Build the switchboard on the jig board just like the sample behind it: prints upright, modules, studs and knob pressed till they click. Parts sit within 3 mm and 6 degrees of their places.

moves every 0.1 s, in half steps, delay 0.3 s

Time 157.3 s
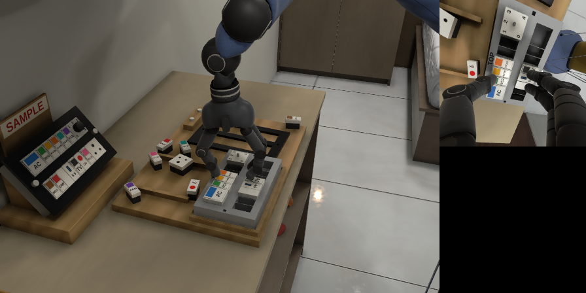C532 R505643459510599498599490495057t500457678i515537678m485536678e567526540

R453498506496404507500e505476456
R453498506496404510500
R457498508496414510500e497498486
R465498506497428508500e492510500
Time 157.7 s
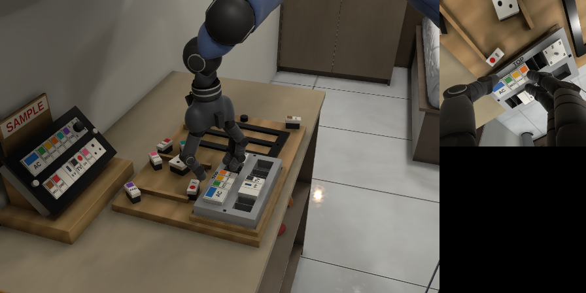C532 R494643461508600500580493559053t500461677i515537678m485536678e569519530

R477508505497452506500e489516505
R490518501499476504500e486522508
R497520497500490503500e481528512
R501518496e480530514
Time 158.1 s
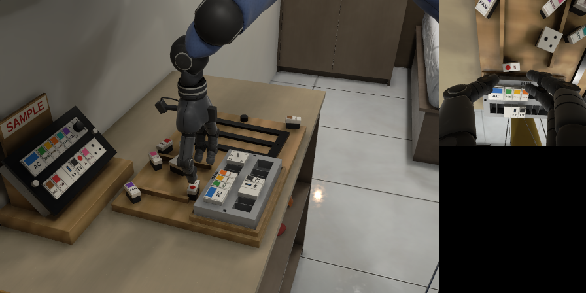C532 R484642463502600501528499596053t500461677i515537678m485536678e569517525

R503510497e486522508
hold
hold
hold
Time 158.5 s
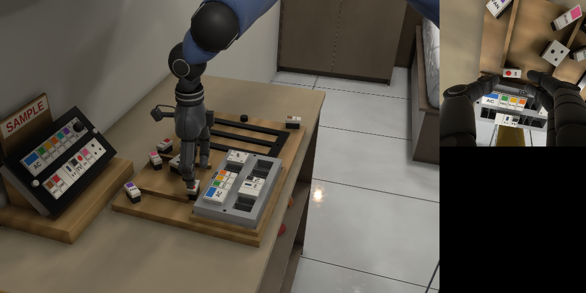C532 R482647463500600500516500599053t500461677i515537678m485536678e566522528

R501500499
hold
hold
hold
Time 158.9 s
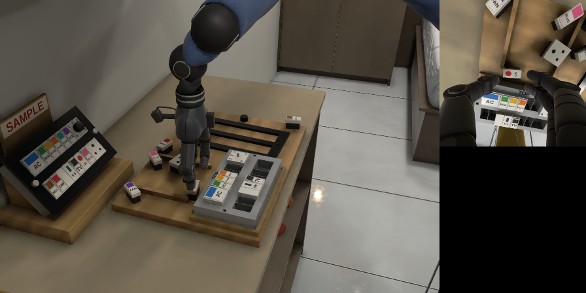C532 R483647463500600500516500599053t500461677i515537678m485536678e566522528

R500502497
R497508497500502500500
R499522499
R500530497t500505500i500496500m500497500
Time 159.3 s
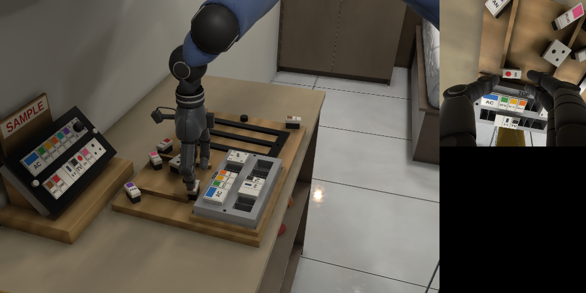C532 R482648463500600500517500599053t500461677i515537678m485536678e566522528

R500528497i500490500m500496500
R501520499t500505500i500496501
R503510497t500505500i500496501m500496501
R503502497t500501500i500497500m500496500
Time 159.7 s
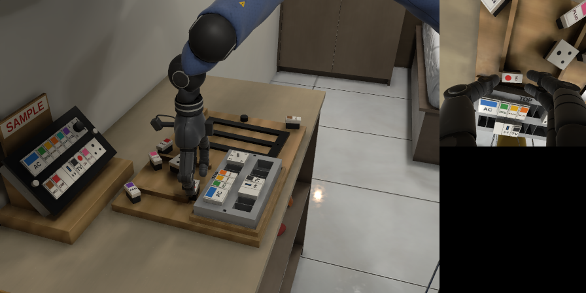C532 R482653463500600500517500598050t500463677i515536678m485535678e564525528

Rm500496501
Rt500503499i500497499m500499499
Rt500507498i500496499m500498499
Rt500510497i500494498m500496498
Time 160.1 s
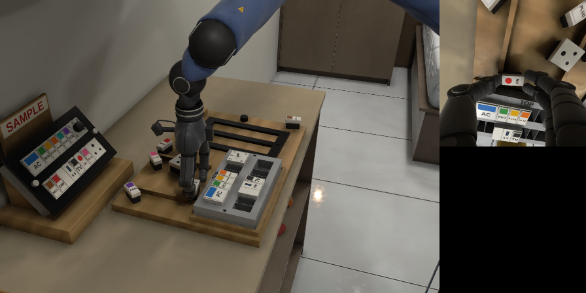C532 R482655463500600500517500598042t500466677i515531679m485531678e563526529

Rt500509498
Ri500493498m500495499
R501496499
R501486499
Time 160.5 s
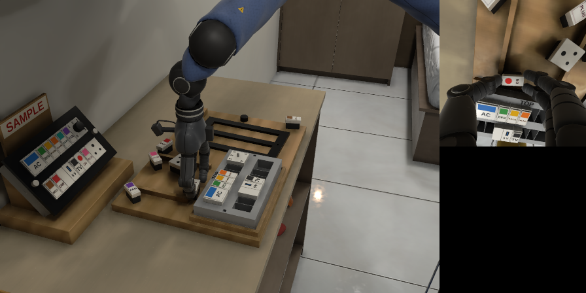C532 R482656463500600500517500598040t500468676i515530678m485531678e563527529

R504472499500504500500
R513446499500516500500
R525426500500532500500
R544432502500556500500
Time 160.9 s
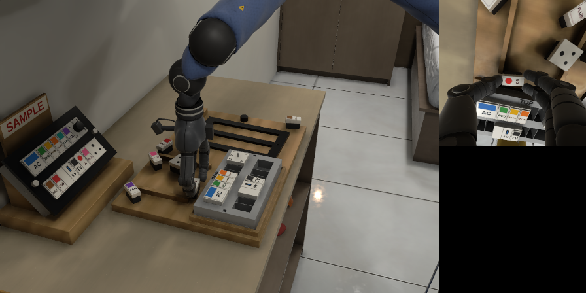C532 R482654463500600500518500598040t500468676i515530678m485531678e564526529

R559456504501578499500
R565480504501586499500
R566494503501586499500
R565498501501586499500
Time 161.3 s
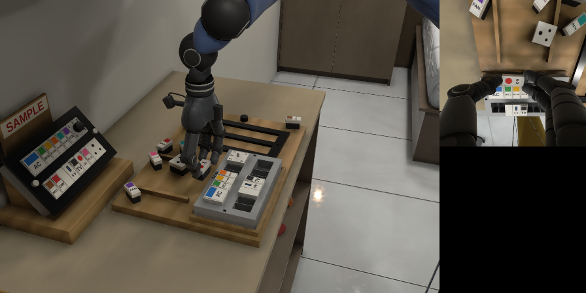C532 R489641464499600499549501587040t500468676i515530678m485531678e569521534

R564498503501584499500
R564498503501582499500
R564498503500582497500
R559498501499578499500e506514535
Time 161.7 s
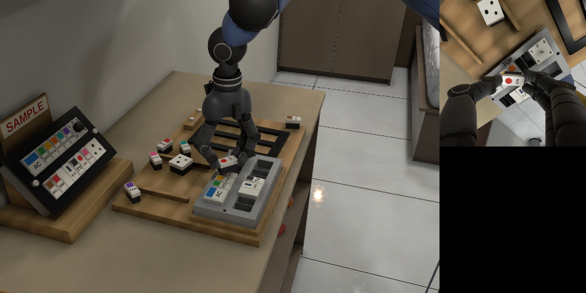C532 R505639465499600500595501531040t500468676i515530678m485531678e571525549

R547500502500562500500e520484514
R534500501501544499500e524466496
R518504499500524497500e513480493
R506508497
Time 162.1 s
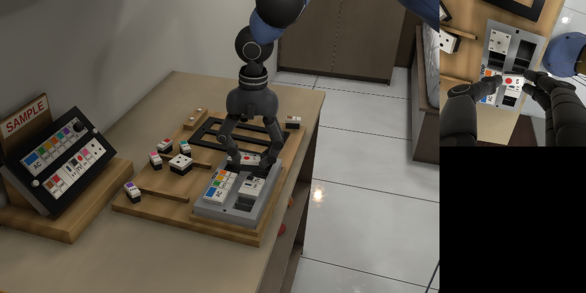C532 R517640466499600500597501476040t500468676i515530678m485531678e574526556

R501508499
hold
R501498499
hold
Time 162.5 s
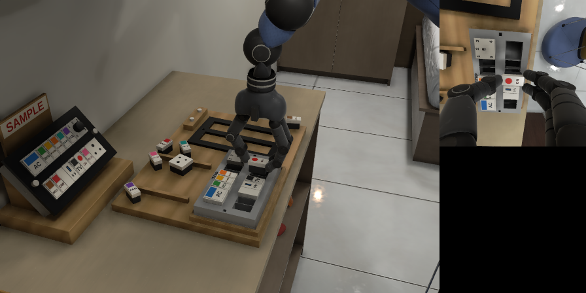C532 R520641466500600500594500466040t500468676i515530678m485531678e576523555

hold
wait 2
R500500497499500499500t500509498i500492498m500494499
R500504497497500494500t500513496i500489497m500491498
R500510497497498494500
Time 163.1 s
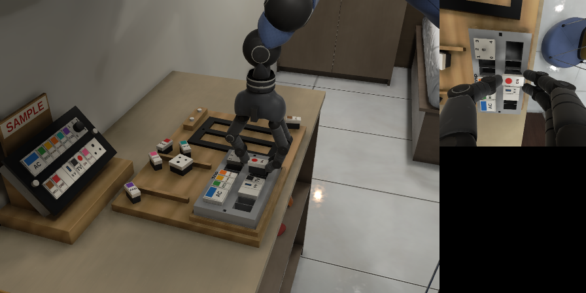C532 R519641466500600500594499466040t500468676i515530678m485531678e576524555

R500516497t500514496i500488497m500490498
R501518499
R503518497
R503518497
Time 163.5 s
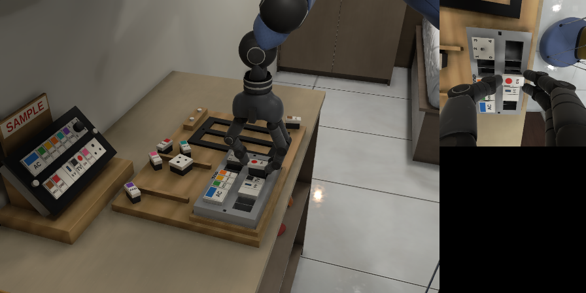C532 R519643466503600498594496467039t500469676i515530678m485530678e574526556

R500516497
R503512497
R503508497
hold
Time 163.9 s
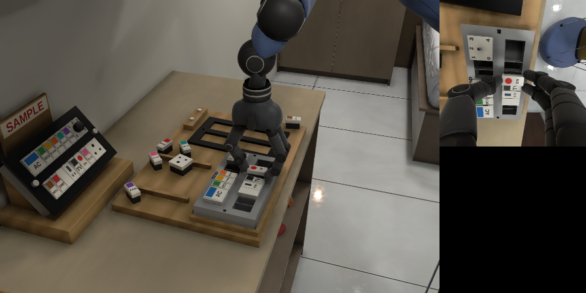C532 R519647466503600498594496467038t500469676i515530678m485530678e573528556

hold
hold
Rt500507499i500494499m500495499
R501496499t500501500i500499500m500499500
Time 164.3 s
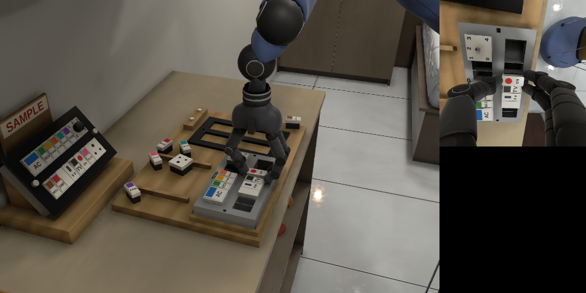C532 R519649466503600498594496467038t500469676i515530678m485530678e572529556

R501488499t500499500i500502500m500502500
R503480497t500498500i500503500m500503500
R507472496t500498500i500503500m500503500
R516472493
R530484488503500503500t500498500i500502500
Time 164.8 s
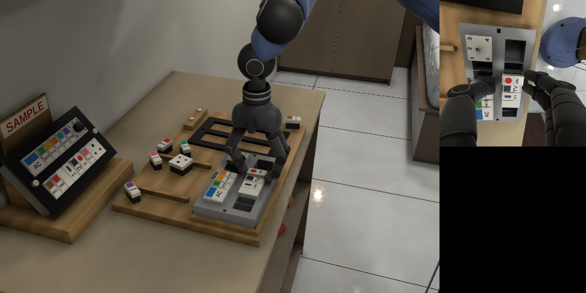C532 R519648466503600498594496467042t500467677i515532678m485532678e572529556

R541494485504500504500m500501500e509488497
R538500485503500503500e507490499
R530500488503500503500
R516502493
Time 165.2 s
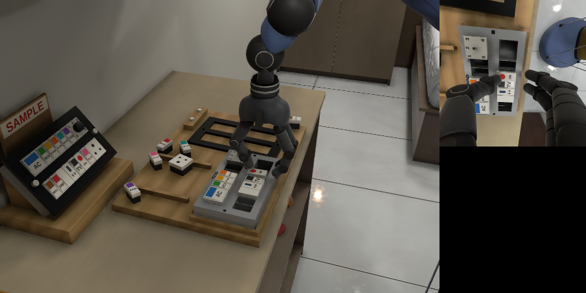C532 R525644464501600499594498467047t500465677i515534678m485534678e575525556

R507508496500500500500
R501514499
R499518499
R499526499
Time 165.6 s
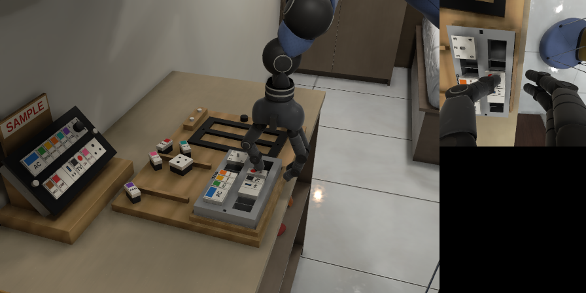C532 R529645462500600500594500467047t500464677i515535678m485534678e575524556

R499532499t500498501
R499528499t500497502
R501530499t500495503
Rt500493503
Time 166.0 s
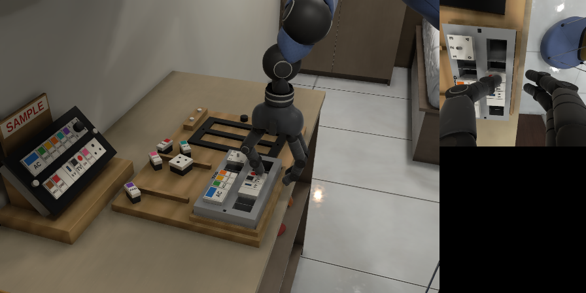C532 R528648463499600501594501466045t500467675i515535678m485534678e574526556

R504526499t500492504
R506514497t500491504
R506502497t500490504
R506498497t500490504
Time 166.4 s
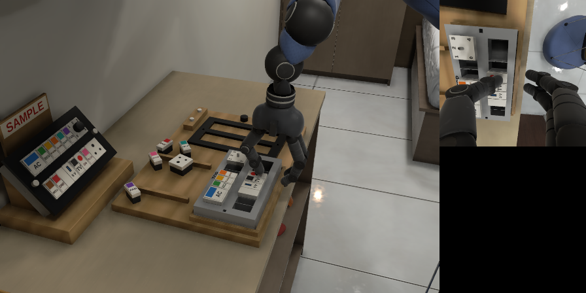C532 R528648463496600501594504466043t500469674i515535678m485534678e574526555

R503496497t500490503
R503498497
hold
Rt500496500
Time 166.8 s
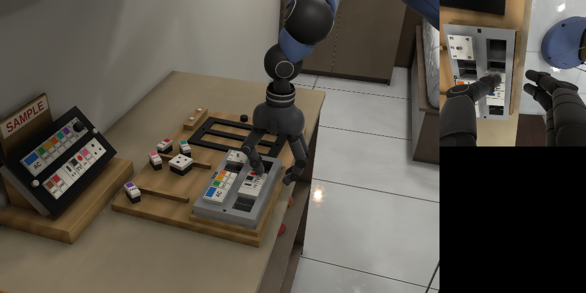C532 R529647462499600501594501466049t500463678i515535678m485534678e574526556

Rt500497500
R500500500t500496499i500502500m500503500
R494490503t500497499
R486482505499502499500e506492503
R463484514500506500500t500503499m500501500
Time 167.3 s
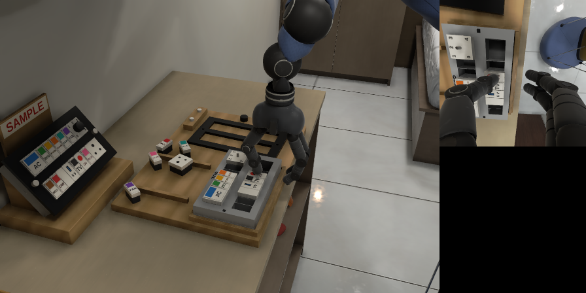C532 R529647462500600500594501467052t500460678i515535678m485534678e574526556

R439492526500510500500t500504500
R419498537500512500500t500504500
R407498542501512501500e487514496
R405498542501512501500e485512487
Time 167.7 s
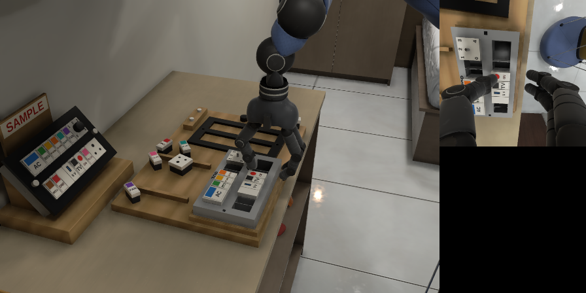C532 R523644465500600500593500464056t500458677i515536678m485537678e574526556

R403496541501514501500e482516484
R403498541501514501500e479518481
R405498542501514501500e476520478
R406498541501512504500e474520475
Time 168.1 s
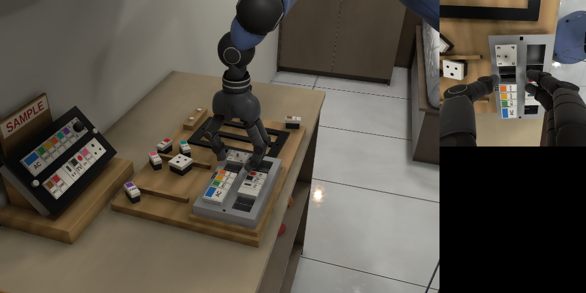C532 R502644475501600500589499455053t500461677i515536678m485537678e571529554

R413500540503512503500e474520470
R433498529501510501500
R456500518500506503500
R480508508
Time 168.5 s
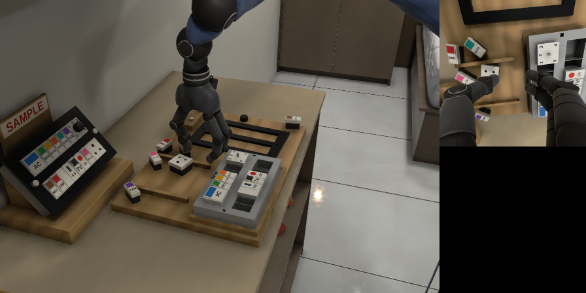C532 R483645484501600499585499447053t500461677i515536678m485537678e567531550

R496516501
R500512497501500501500
R500506497
hold
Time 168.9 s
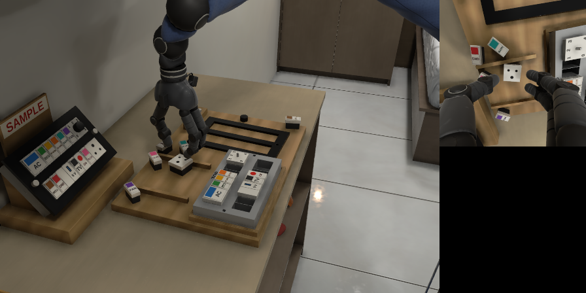C532 R472646489501600499582499443053t500461677i515536678m485537678e564535547

hold
hold
hold
hold
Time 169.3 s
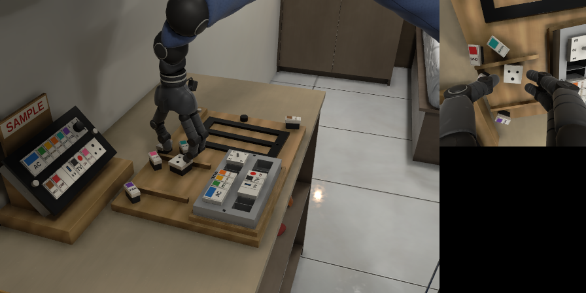C532 R472648489500600500582500443053t500461677i515536678m485537678e563536547

R504502499500502500500
R504510499
R503522500
R501530499t500505500i500495500m500496500
R503528497t500506500i500494500m500495500
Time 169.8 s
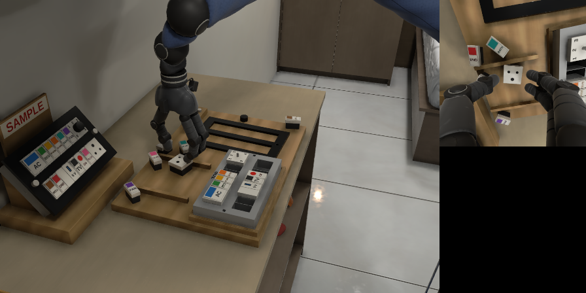C532 R472649489500600500582500442053t500461677i515536678m485537678e563536547

R503518497t500506500m500495500
R501506499t500506500i500494500m500495500
R500500497t500501500i500499500m500495500
Rt500503499i500498499m500498499
